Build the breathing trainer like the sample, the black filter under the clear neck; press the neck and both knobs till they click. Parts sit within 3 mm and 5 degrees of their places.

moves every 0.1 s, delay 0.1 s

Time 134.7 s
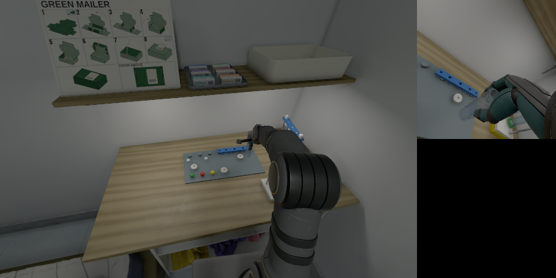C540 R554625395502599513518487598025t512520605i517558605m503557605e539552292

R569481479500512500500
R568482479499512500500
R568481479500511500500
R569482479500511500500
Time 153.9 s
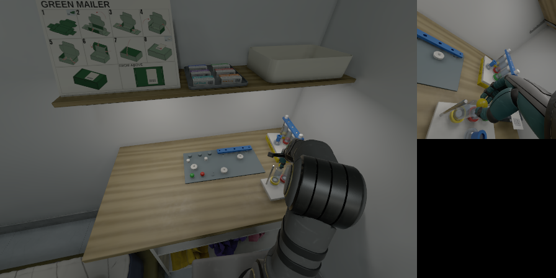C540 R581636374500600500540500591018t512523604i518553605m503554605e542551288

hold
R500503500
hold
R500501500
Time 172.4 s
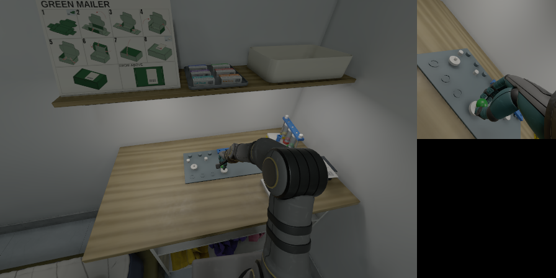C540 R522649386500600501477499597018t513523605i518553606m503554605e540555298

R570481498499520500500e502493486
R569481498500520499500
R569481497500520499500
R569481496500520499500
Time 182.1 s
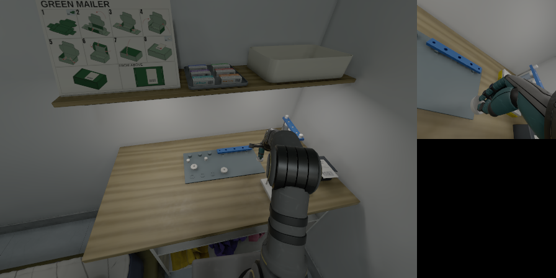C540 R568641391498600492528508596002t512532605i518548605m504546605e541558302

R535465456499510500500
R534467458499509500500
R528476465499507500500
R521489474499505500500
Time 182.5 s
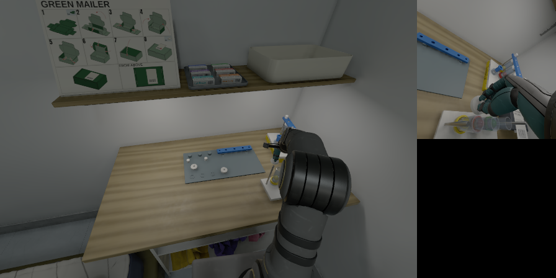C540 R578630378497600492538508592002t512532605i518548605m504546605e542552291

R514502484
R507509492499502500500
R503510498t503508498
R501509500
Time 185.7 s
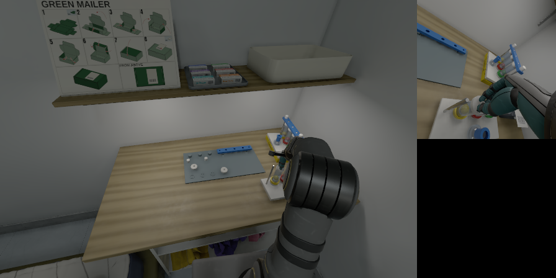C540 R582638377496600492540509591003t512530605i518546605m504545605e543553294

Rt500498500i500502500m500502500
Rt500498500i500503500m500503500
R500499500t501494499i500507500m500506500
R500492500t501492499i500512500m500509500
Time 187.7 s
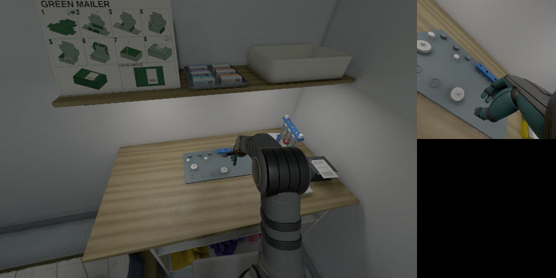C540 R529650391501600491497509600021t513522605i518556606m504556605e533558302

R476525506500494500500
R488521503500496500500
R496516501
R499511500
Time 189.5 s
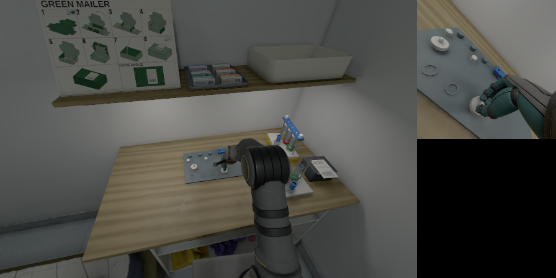C540 R520664393501600491489509599008t513529605i518549606m504549606e530565312

Rt500500499m500494500
Rt500506498i500497499m500499499
Rt501511497i499496498
hold
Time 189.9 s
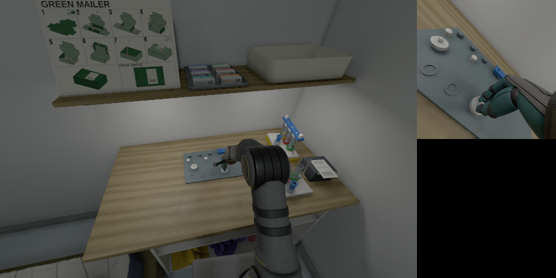C540 R520665393501600492489508599004t513529605i518545606m503544606e530566312

Rm500499499
R501496500t501509497i500495498m500498499
R501486500500501500500
R504471499500503500500
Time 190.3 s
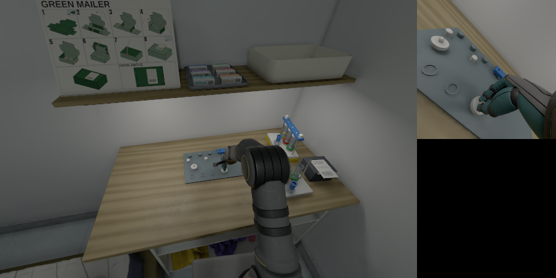C540 R520665396501600491489509599003t512531605i518546606m503546605e530566314

R509456498500506500500
R520447496500509500500
R533446493500511500500
R546453490500512500500
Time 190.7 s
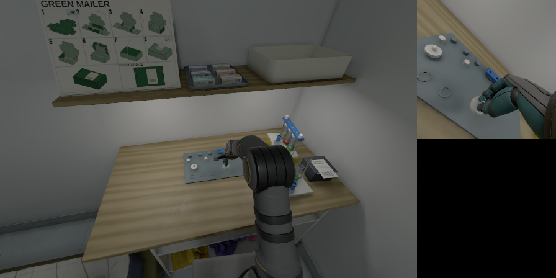C540 R522653393500600491495509599002t512532604i518547606m503546605e530561306

R557462487500513500500
R564471486499514500500
R566476486499514500500t502507498i499494498
R567479485499515500500
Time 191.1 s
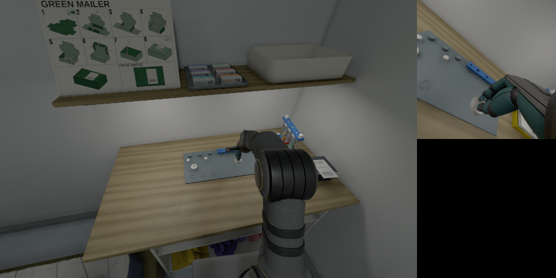C540 R541639389499600492510509599002t512532604i518547606m503546605e535554296

R567481485500515500500
R568480485500515500500
R568480485500515500500
R568480485500514499500
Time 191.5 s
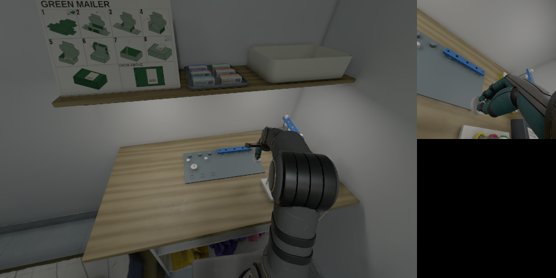C540 R560633384497600492525509597003t513532605i518547606m503546605e538553293

R568480485500513499500
R566483486500512499500
R563489486500512500500
R551500488499510500500
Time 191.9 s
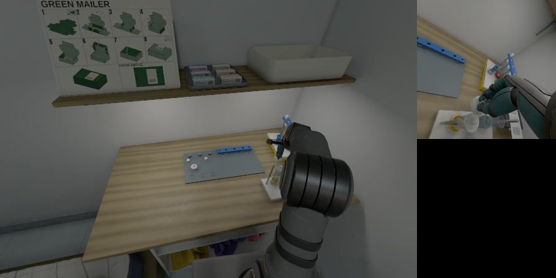C540 R581627380497600492539508592003t513532605i518547606m503546605e542552292

R535512492500508500500
R518518496
R507518499
R502513500
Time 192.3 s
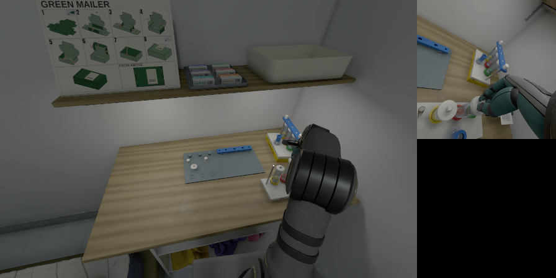C540 R595630377496600492548509587003t513532605i518547606m503546605e546554295

R500510500
R500506500
R500504500
R500502501
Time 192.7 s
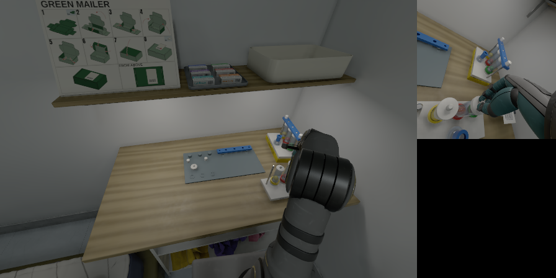C540 R595633377496600493548509587003t513532605i518547606m503546605e546555296

R500502501
Ri499493497
hold
hold
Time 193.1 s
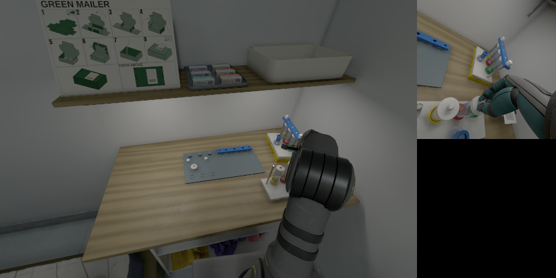C540 R595633377496600493548509587003t513532605i518547606m503546605e546555296

R499502499
R499505499
R499507499
R499509500
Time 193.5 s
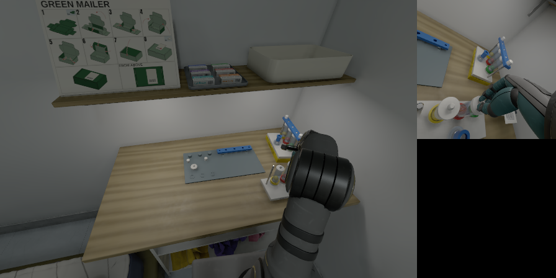C540 R595634376496600493548509587003t513531605i518546605m503546605e546555296

R500509500
R500508499
R500508499
R500510499
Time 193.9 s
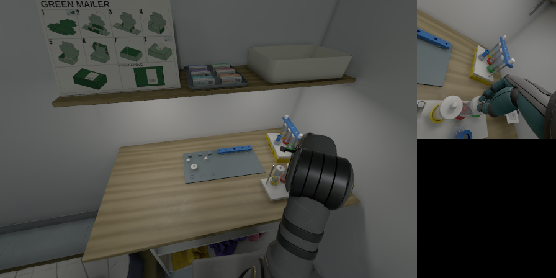C540 R595636376496600493548508587002t513531605i518546605m503546605e547555297

R500512500
R500513500
R500514500
R500515499
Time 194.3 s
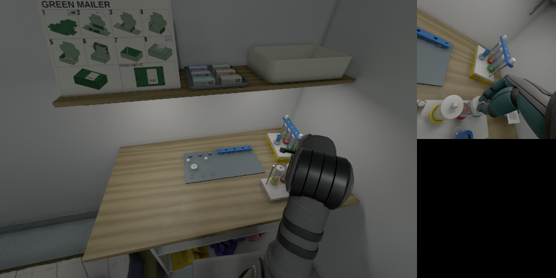C540 R595638380496600493548508588002t513531605i518546605m503545605e547556300

Rt501509498i500496499
hold
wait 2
R500508499
R500503499t500507498
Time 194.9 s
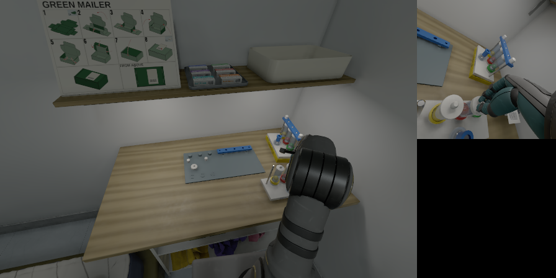C540 R595638380496600494548507588002t513530605i518544605m503545604e548556301

R500501499t500502499i500499500
R499500500t500499500i500501500m500501500
R499500500499500500500t500499500i500501500m500502500
Rt500499500i500502500m500502500
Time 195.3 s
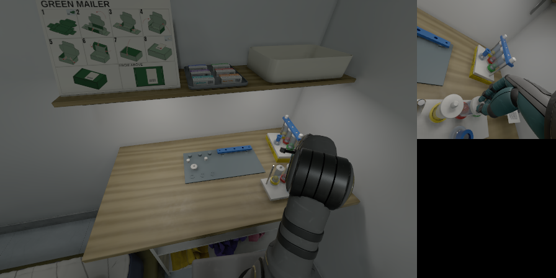C540 R595637376496600493548508587005t512528605i518546605m503546605e547555297

Rt500498500i500503500m500503500
R500499500t500495500i500506500m500506500
R500492500t500493499i500511500m500509500
R499482501t500500499i500506500m500502500
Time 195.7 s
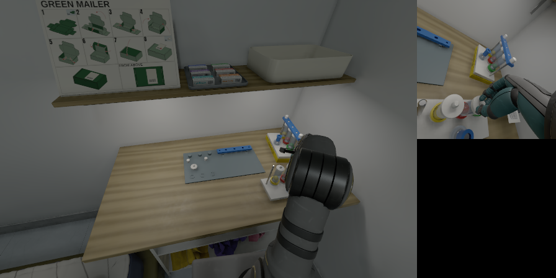C540 R595637376496600492548509587015t512524605i518551605m503552605e547555297

R492470502500498500500t500498499i499506500m500504500
R482465504500495500500i500502501m500502501
R465476507500492500500
R449493511500489500500
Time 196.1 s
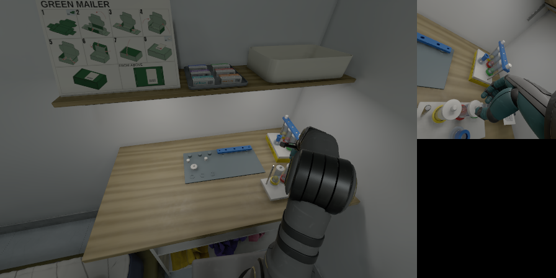C540 R590628377496600492544508589021t512523604i518557606m503555605e544553293

R437509513500488500500i500499500m500501500
R433516514500486500500
R432519513500486500500
R432519513500485501500
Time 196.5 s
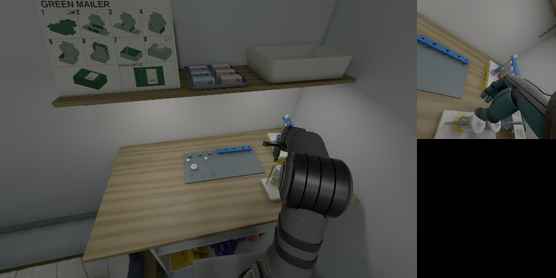C540 R570631381498600492531508595021t512522604i518556606m503556605e540552292

R432520513500485501500
R432520513500484501500
R432520513500484500500
R432519514500484500500
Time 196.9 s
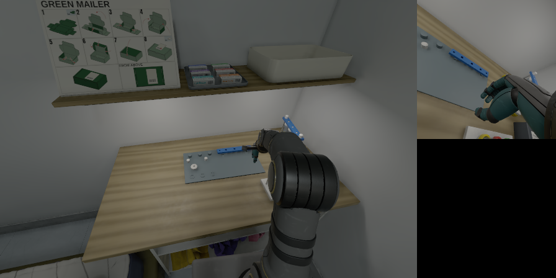C540 R551637385499600491517509598021t512522604i518556606m503556605e537553293

R431519514500484500500e482509516
R432519514500483500500e481510518
R432520513500483501500
R432519513500484501500
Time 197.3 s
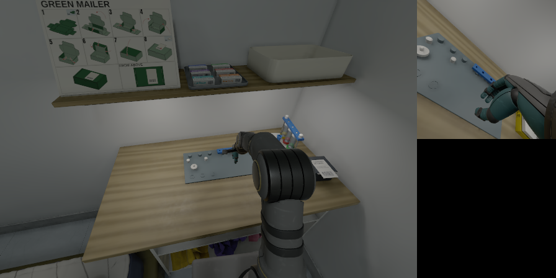C540 R529643389501600491499509600021t512522604i518556606m503556605e532555298

R432520513500485501500
R432519513500485500500
R432519513500485500500
R433519513500486500500
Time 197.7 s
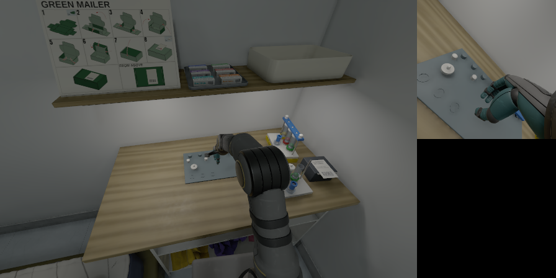C540 R504650393502600491480509597021t512522604i518556606m503556605e524562306

R436519512501488501500
R440518511501489501500
R451514509501491501500
R462511507500493500500
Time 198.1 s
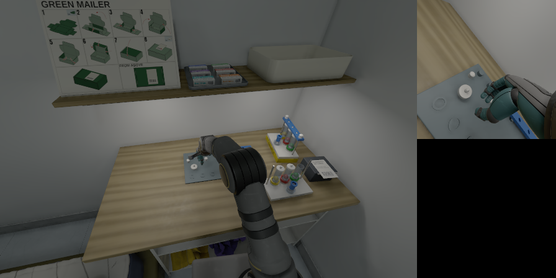C540 R486656399503600492468509594021t512522604i518556606m503556605e518569314

R477509505
R489509502
R497508501
R500507500
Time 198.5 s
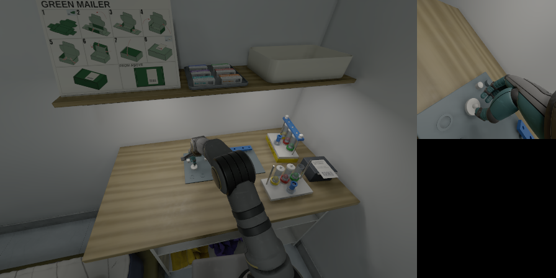C540 R479660401504600491464509593021t512522604i518556606m503556605e514574317

R500505500
R501503500
hold
hold
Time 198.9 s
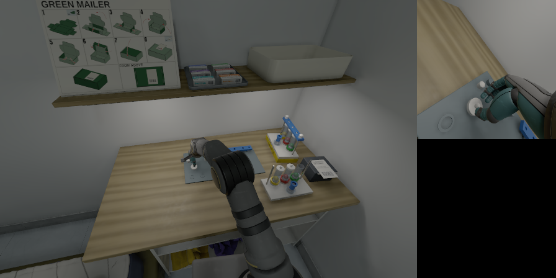C540 R478661401504600492464509593021t512522604i518556606m503556605e514575317

R501500500
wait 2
R501505501
R502509501501500501500t500502501i500496500m500497500
R502513501t500504501i500494500m500495500
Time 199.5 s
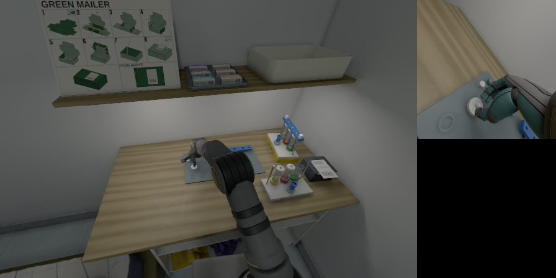C540 R478663401503600492464509593021t512523604i518555606m503556605e514576318

R502512500t500505500i500493500m500495500
R501508500500500500500t500506500i500493500m500495500
R501504500t500506500i500493500m500495500
Rt500505500i500493500m500494500
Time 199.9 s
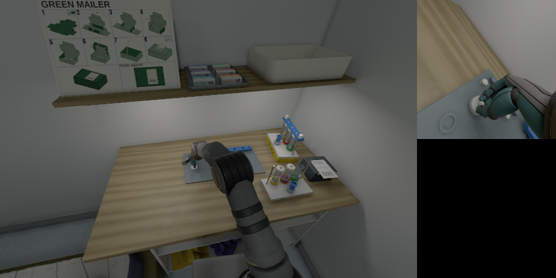C540 R479665401503600492464508593009t512528605i518548606m503550606e514577319

Rt500501500i500498499m500494500
Ri499499499m500494500
R501502500t501507498i499494498m500500499
Rt502512497i499493498m500501499
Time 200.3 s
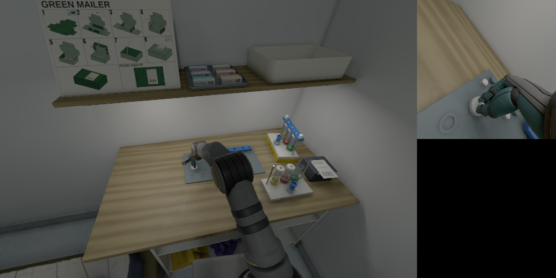C540 R479666401503600492464508593004t512528605i518544606m503543605e514577319

hold
R502496500m500500499
R502486500500501500500t502510497
R510474499500503500500
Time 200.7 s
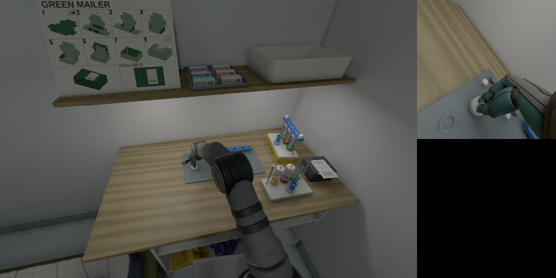C540 R479665401503600492464508593003t511530605i518544606m503545604e514576318

R523464496500506500500t502507498i500495498m500499500
R540464494500509500500
R555470492500511500500
R565476491499512500500
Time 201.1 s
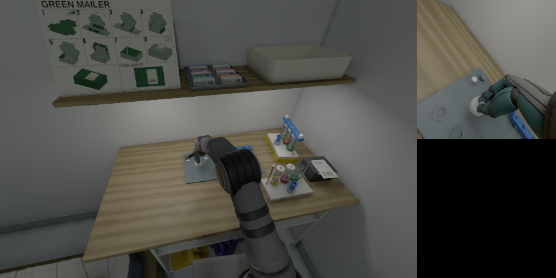C540 R489654400502600492472508596003t511530605i519545606m503545605e518568313

R569481490499513500500
R570482489499514500500
R570483489500514500500
R570482489500515500500
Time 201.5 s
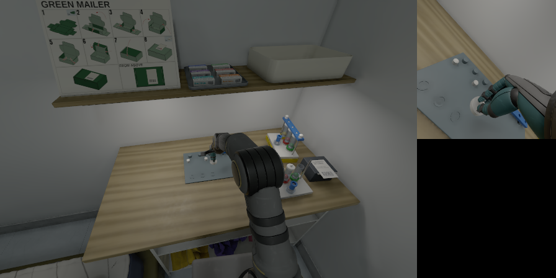C540 R511648394501600492486508599003t511530605i519545606m503545605e526560305

R570482490500515500500t503507498
R570482490499515499500
R570483490499515499500
R570483490499516499500
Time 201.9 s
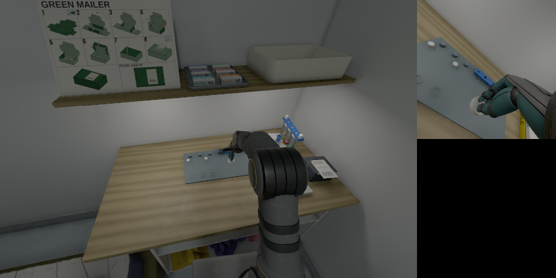C540 R533642391500600492503508600002t512530605i519545606m503545605e532556300

R570483489500516500500
R570482490500516500500
R571482489500516500500
R570482490500516500500
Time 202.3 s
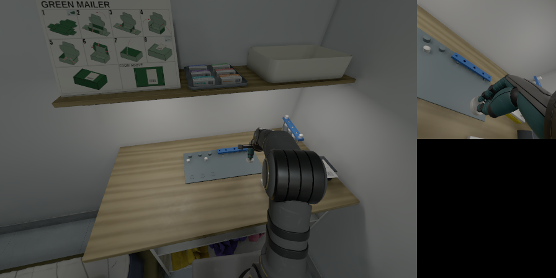C540 R555636388498600492521509598002t512530605i519545606m503545605e537554296

R570483490500515500500
R570483490500515500500
R570483490499514499500
R570483489499514499500
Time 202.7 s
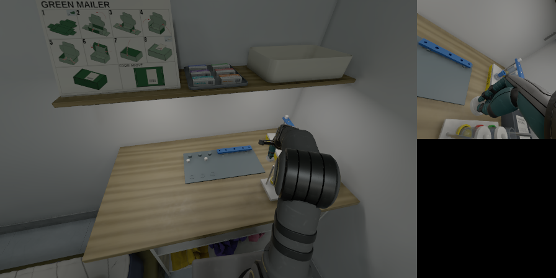C540 R578631384496600492537509593002t512530605i519545606m503545605e542554296

R570483490500514499500
R568486490500513500500
R565492490500511500500
R553501492500509500500
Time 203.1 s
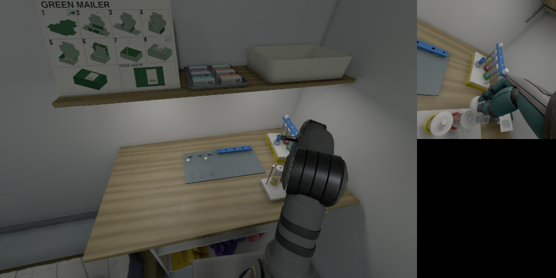C540 R599626381495600492550509586002t512530605i519545606m503545605e548557299

R536512494500507500500
R519518497500505499500
R507518499
R502514500
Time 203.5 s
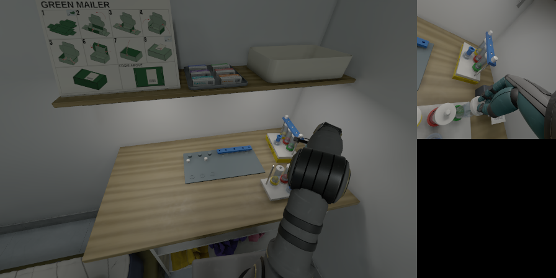C540 R609630380495600492555509583002t512530605i519545606m503545605e551560302

R500510500
R500507500
R500504500
hold
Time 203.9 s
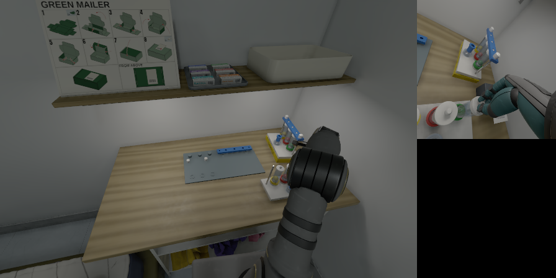C540 R609633380496600492555509583002t512530605i519545606m503545605e551560302

hold
hold
R500500501t503506499i498493498m501498499
hold
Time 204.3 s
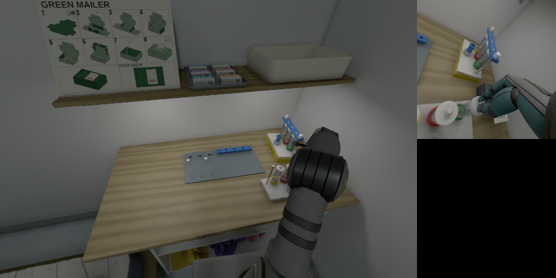C540 R609634380496600492555509583003t512530605i519545606m503545605e551560303

hold
R500500500
Rt503508498i500494498
hold
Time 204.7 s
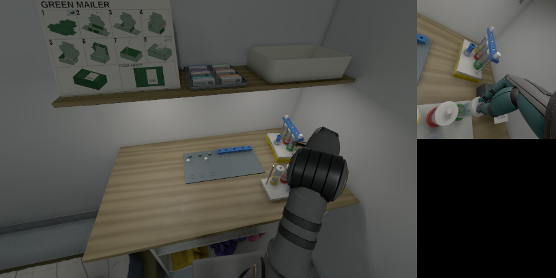C540 R609634380496600492555509583003t512529605i518544606m504544604e551560303

R499501500
R499503499
R499504499
R499504499
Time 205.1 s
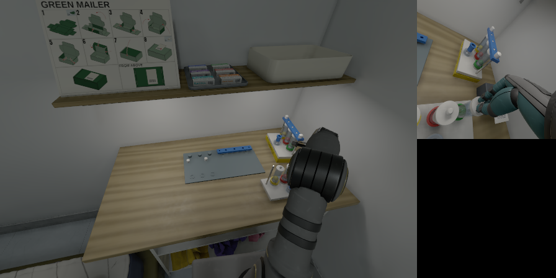C540 R608634380496600492555509583003t513529606i518544606m504544604e551560303

R499506499
R499507500
R500508500
R500508500
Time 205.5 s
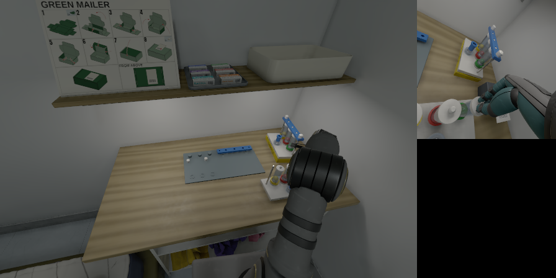C540 R608636379496600492555509583003t513529606i518544606m504544604e551560303

R500509500t503509497
R500511500t503510497
R500511500
R500512499
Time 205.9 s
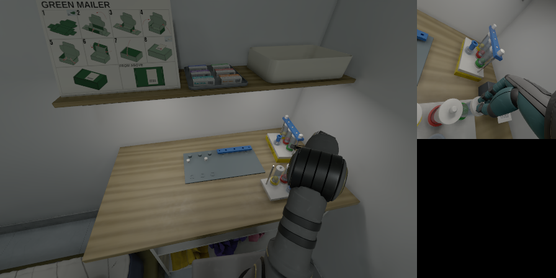C540 R608638380496600493555508583002t513529605i518544606m504544604e552561303

R500514499
R501516499499500501500t501510497i499494498
R500517500
hold
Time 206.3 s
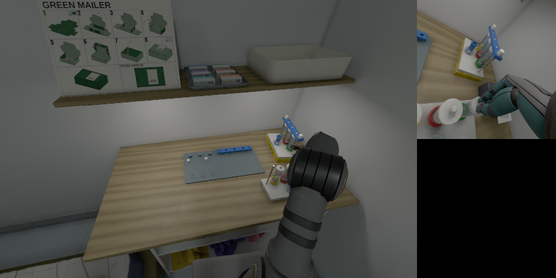C540 R609639383496600494555507583003t512528605i518542605m504544604e553562307

R500516499
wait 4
R500512499
R500509499
R500506499
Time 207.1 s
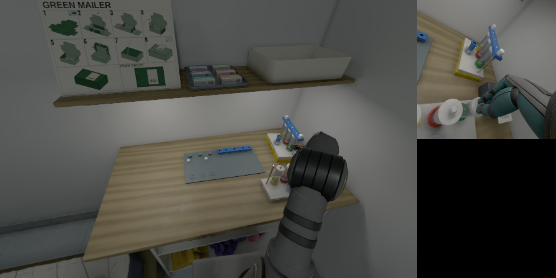C540 R609639384496600494555508583002t512528605i518541605m504544604e553562307

R500503499t501508498i499497499m500501500
R500501499t500503499i500499499m499500500
R500500500t500499500i500501500m500500499
Rt501498500m500501500
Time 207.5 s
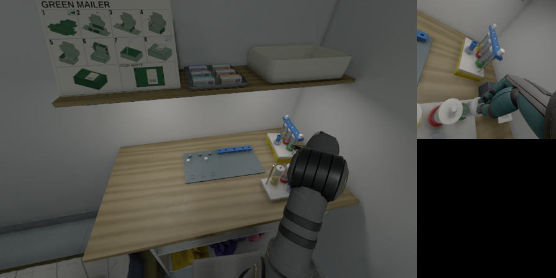C540 R609638379495600493555509583004t511527605i518542605m503544604e552561303

Rt501499500i500503501m501502500
Rt501499500i500504501m500503501
R500499500t501496499i500509500m500506500
R500493500t501493499i501519500m500510501
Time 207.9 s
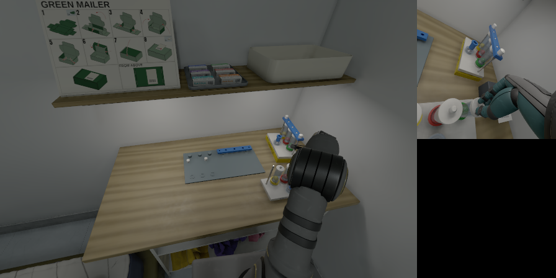C540 R608638379495600493555509583007t512525606i518542606m504546604e552561303

R500484500t501496499i500519497
R500471500t501500500i500514498
R500462500t500502500i500502500
R500462500i500497501
